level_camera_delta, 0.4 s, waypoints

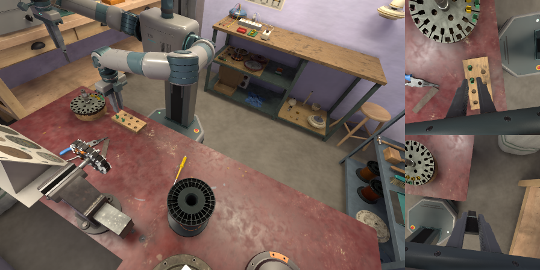R -669 518 971, 0 100 0, -89 -1 46, 25. L -330 653 695, 0 100 0, 49 0 87, 20. Base. Camera 747, 10 75 65, 99 -13 0

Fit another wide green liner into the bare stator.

R500500500500500500491 L511549489500499499500 B500500500
